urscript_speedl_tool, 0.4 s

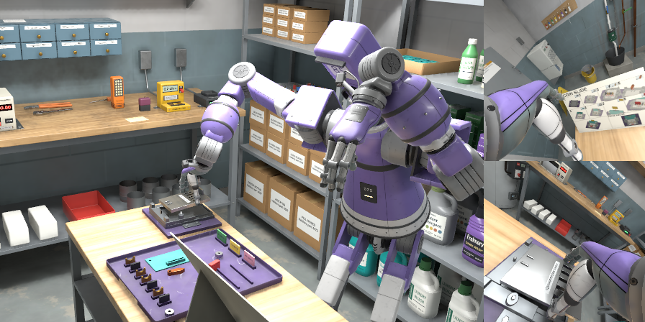R -143 754 1662, 1 100 -1, -50 2 86, 90, tips 15 -6 124, 24 98 125, 6 99 125, -10 43 56. L 207 380 969, 0 100 0, 57 0 82, 96, tips 15 12 123, 21 -106 124, 4 -106 125, -13 -107 122. Base. Camera 834, 1 35 94, 100 -4 0

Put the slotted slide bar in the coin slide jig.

speedl(in_tool([-0.001, -0.003, 0.038, 0.06, 0.01, 0.02]), a=5) # right
rq_move(55) # right
set_thumb([0.000, 0.000, 0.000]) # right
set_index([0.000, 0.000, 0.000]) # right
set_middle([0.000, 0.000, 0.000]) # right
set_ring([0.000, 0.000, 0.000]) # right
speedl(in_tool([0.000, 0.000, 0.000, 0.00, 0.00, 0.00]), a=5) # left
rq_move(0) # left
set_thumb([0.000, 0.000, 0.000]) # left
set_index([0.000, 0.000, 0.000]) # left
set_middle([0.000, 0.000, 0.000]) # left
set_ring([0.000, 0.000, 0.000]) # left
set_base([0.000, 0.000, 0.000])
